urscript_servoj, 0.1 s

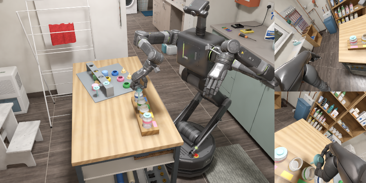R joints 105 2 -94 77 -114 94 -84, 550 42 201, -1 -1 -100, 92 -40 -1, 10, tips 18 29 106, 18 64 108, 6 45 63, -10 42 56, -22 42 51. L joints 96 88 -53 125 84 -99 48, 350 397 316, 0 0 -100, -97 -25 0, 96, tips 15 12 123, 21 -106 124, 4 -106 125, -13 -107 122, -28 -104 102. Torso joints 274. Base. Camera 1201 979 950, -47 -69 -55, -82 57 -2
servoj([1.8302, 0.0409, -1.6403, 1.3409, -1.9900, 1.6493, -1.4633]) # right
rq_move(229) # right
set_thumb([0.018, 0.029, 0.106]) # right
set_index([0.018, 0.064, 0.108]) # right
set_middle([0.006, 0.045, 0.063]) # right
set_ring([-0.010, 0.042, 0.056]) # right
set_little([-0.022, 0.042, 0.051]) # right
servoj([1.6838, 1.5335, -0.9251, 2.1902, 1.4747, -1.7291, 0.8359]) # left
rq_move(0) # left
set_thumb([0.015, 0.012, 0.123]) # left
set_index([0.021, -0.106, 0.124]) # left
set_middle([0.004, -0.106, 0.125]) # left
set_ring([-0.013, -0.107, 0.122]) # left
set_little([-0.028, -0.104, 0.102]) # left
set_torso([0.274])
set_base([0.000, 0.000, 0.0000])

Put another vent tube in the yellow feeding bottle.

servoj([1.7973, -0.0542, -1.6101, 1.2437, -2.0366, 1.5910, -1.5690]) # right
rq_move(255) # right
set_thumb([0.018, 0.034, 0.104]) # right
set_index([0.019, 0.057, 0.105]) # right
set_ring([-0.010, 0.042, 0.057]) # right
servoj([1.6840, 1.5316, -0.9250, 2.1910, 1.4746, -1.7302, 0.8382]) # left
